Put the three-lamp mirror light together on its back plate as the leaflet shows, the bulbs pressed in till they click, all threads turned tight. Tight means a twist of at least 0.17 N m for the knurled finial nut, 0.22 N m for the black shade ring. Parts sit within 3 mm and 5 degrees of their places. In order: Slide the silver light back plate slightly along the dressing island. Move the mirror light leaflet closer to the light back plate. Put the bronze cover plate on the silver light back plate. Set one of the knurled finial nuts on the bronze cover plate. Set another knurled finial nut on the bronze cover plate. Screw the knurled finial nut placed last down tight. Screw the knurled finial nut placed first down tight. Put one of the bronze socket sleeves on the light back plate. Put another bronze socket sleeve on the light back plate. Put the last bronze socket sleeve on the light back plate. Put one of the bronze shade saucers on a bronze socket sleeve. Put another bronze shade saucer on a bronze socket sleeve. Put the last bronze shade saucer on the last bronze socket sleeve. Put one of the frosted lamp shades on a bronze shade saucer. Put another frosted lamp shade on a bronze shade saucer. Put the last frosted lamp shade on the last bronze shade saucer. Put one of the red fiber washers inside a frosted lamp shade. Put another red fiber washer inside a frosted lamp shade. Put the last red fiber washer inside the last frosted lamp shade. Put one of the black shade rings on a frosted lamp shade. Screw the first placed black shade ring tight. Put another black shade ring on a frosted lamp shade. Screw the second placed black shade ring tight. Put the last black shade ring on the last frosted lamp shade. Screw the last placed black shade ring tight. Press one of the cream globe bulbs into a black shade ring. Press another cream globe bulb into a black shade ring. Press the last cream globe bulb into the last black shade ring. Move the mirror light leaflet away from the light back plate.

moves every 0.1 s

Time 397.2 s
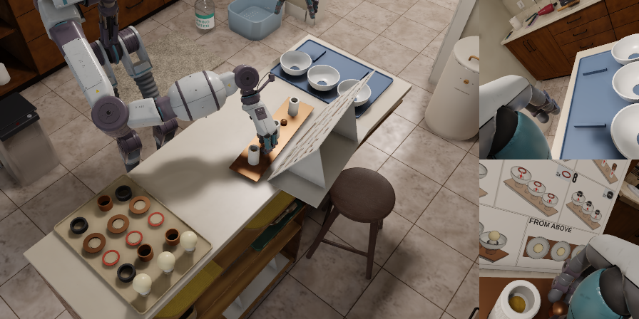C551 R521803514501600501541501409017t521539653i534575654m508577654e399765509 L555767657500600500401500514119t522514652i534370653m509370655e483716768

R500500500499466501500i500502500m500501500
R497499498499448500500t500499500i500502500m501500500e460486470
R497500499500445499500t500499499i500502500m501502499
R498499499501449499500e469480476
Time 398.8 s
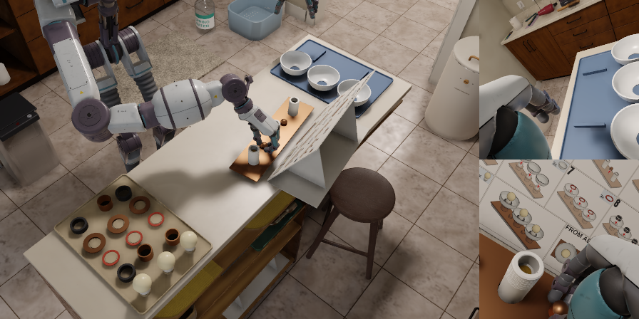C551 R520803514500600501577501437014t521541653i534574654m508577654e387760500 L554767657500600500401500514119t522514652i534370653m509370655e483716768

R502499500498556501500t500502500i500500499m501500500e546509530
R502499500498540501500t500500499i500501500m500501500
R501500501498499501500i500501500m500502500
R499500500498463501500t501500499i500502500e473490479
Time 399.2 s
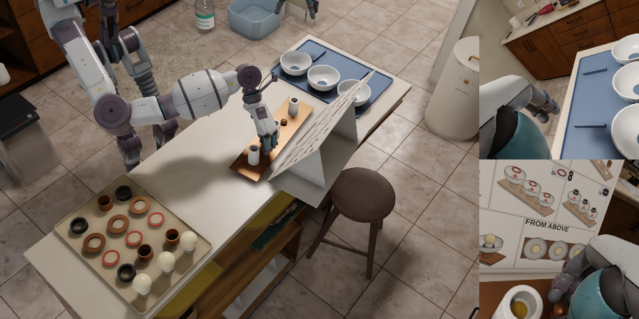C551 R521803514501600501541501409018t521539653i534576654m508579654e398763507 L555767657500600500401500514119t522514652i534370653m509370655e483716768

R497500498499447500500t501499500i500502500m500501499
R498499498501446499500t500499500i500502500e463485474
R499500499501451499500t499499500e471480477
R500499500501455499500t500499501i500502501m501501501e480477481
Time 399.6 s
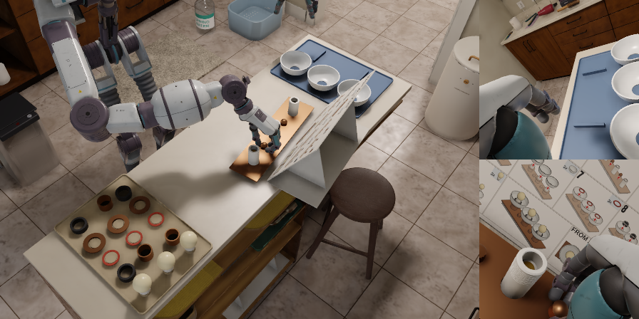C551 R520803514499600499591500459021t521538653i534578654m508580653e384756497 L554767657500600500401500514119t522514652i534370653m509370655e483716768

R500499500502459499500t500503501i500498501m501498501e488475485
R499499499502462499500i500497501m500497501
R499498497502464499500t500501500i500496500m500495500
R500499499502482499500t500505498i500498499m500499499e501507503
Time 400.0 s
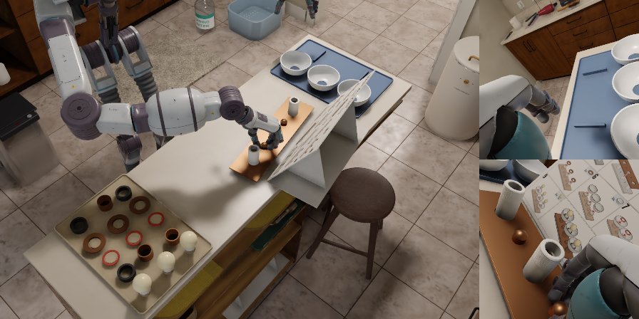C551 R520803514500600498599500514018t522539654i534576655m509579655e382748493 L554767657500600500401500514119t522514652i534370653m509370655e483716768

R501500500502510500500t500510497i499496498m500496498e498515505
R501501501501531501500t501517495i499494498m499495497
R501500501500539500500t502517495i499494498m499494497
R501500501499542500500
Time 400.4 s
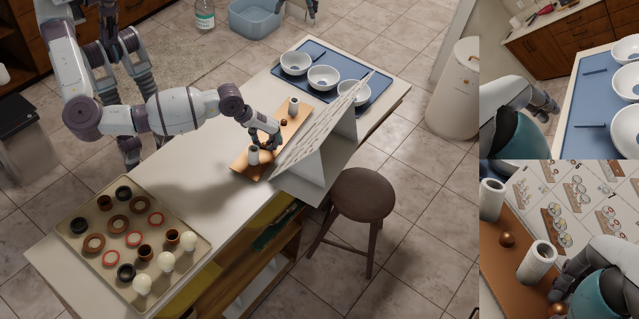C551 R520803514500600501599501484015t520541653i534574654m508577654e382754495 L554767657500600500401500514119t522514652i534370653m509370655e483716768

R502500500499544500500m500494498
R502500500499549501500i498494498
R502500500499554501500t502511497i499496499m500496499e537511523
R503500500498556501500t500503500i500499500m500499500
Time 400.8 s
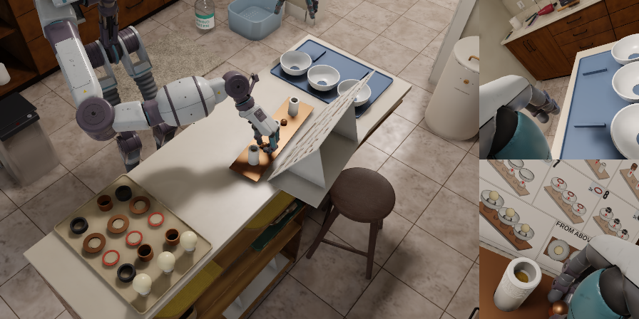C551 R520803514500600502573501432015t521541653i534575654m509577654e391759501 L554767657500600500401500514119t522514652i534370653m509370655e483716768

R502499500497551501500t499500500i501500500m500501500
R501500500498532501500t500500499i500501500e531503521
R501500500498513501500i500502500m500501500
Rt501499500m500501500
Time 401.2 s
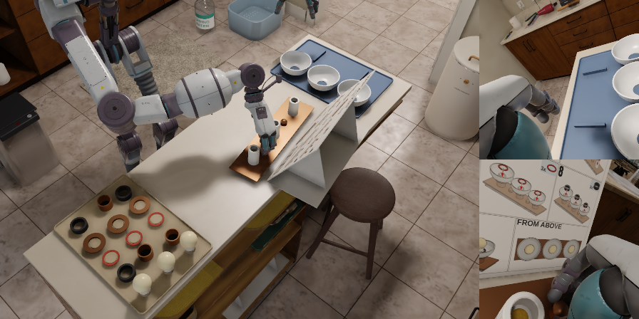C551 R521803514501600501524500403018t520539653i534576654m509579654e402762509 L555767657500600500401500514119t522514652i534370653m509370655e483716768

R499499500499500501500t501499500i500502500m500502500
hold
Rm500500499
Rm500499500
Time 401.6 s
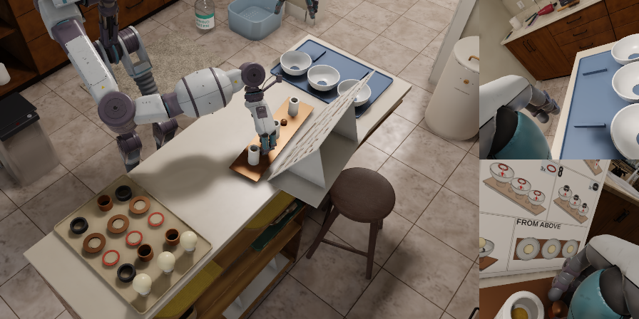C551 R521803514500600500524500403021t520538653i534578654m509581654e403761509 L554767657500600500401500514119t522514652i534370653m509370655e483716768

Rt500499500i500502500
R500500499t501498500
Ri500502500m500501500
hold
hold
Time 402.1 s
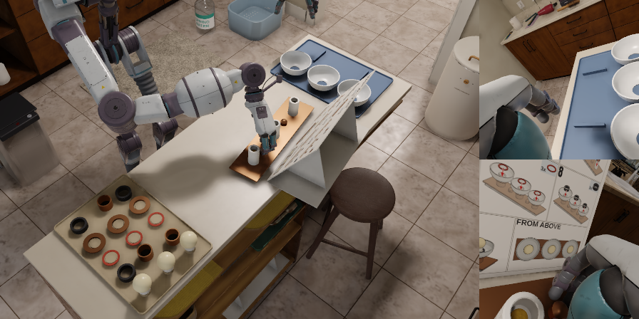C551 R521803514500600500524500403024t521536653i534580654m509581654e403761509 L555767657500600500401500514119t522514652i534370653m509370655e483716768

Rt500499501m500500501
hold
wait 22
R500500500500478500500
R500501500501456500500e463492473
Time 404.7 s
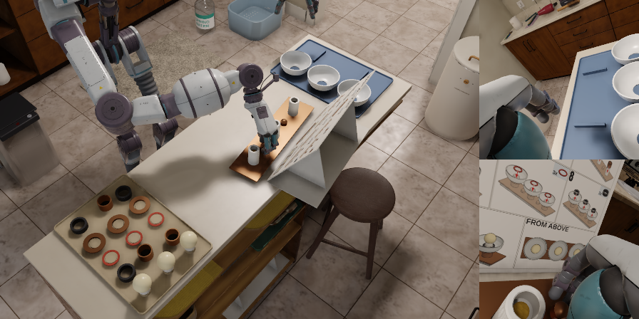C551 R521803514500600500534500406025t521535654i534580654m509581655e401761508 L555767657500600500401500514119t522514652i534370653m509370655e483716768

R497500499501445500500
R497499499501445499500e458487472
R498499500502449498500e466483476
R500499500502454498500e476478480
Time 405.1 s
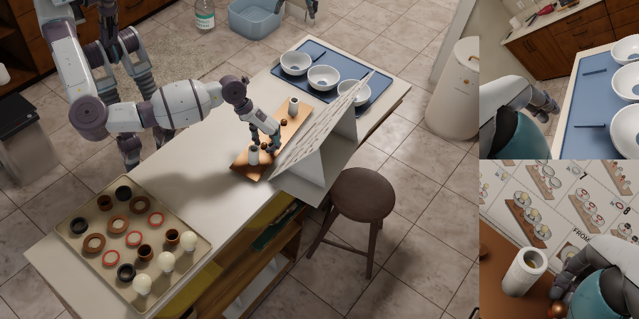C551 R520803514499600499593500462025t521535654i534580654m509581655e385755497 L554767657500600500401500514119t522514652i534370653m509370655e483716768

R500499500502458499500t500505500i500498501m500496500e485476484
R499499499502461499500t500506500i500496501m500494500e493480490
R499499498502463499500i500495500
R500499499502475499500t500505498i499498499m500498498
